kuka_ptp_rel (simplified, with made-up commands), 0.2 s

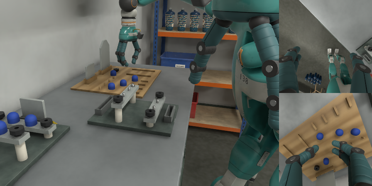R joints 107 111 -100 115 102 -76 3, 366 -456 947, -1 1 -100, 94 34 -1, 34, tips 0 -26 145, 12 25 146, -12 25 147. L joints 134 69 -106 92 -61 84 -47, 507 232 1076, 0 0 -100, 0 -100 0, 126, tips 0 75 145, 12 -74 147, -12 -74 147. Torso joints 450. Base. Camera 736 435 1180, -40 -84 -36, -91 42 2

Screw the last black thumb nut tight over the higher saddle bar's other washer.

R: PTP_REL {A1 -2.56, A2 2.26, A3 -0.14, A4 -8.05, A5 1.68, A6 0.13, A7 -22.18}
R: GRIP(34.4)
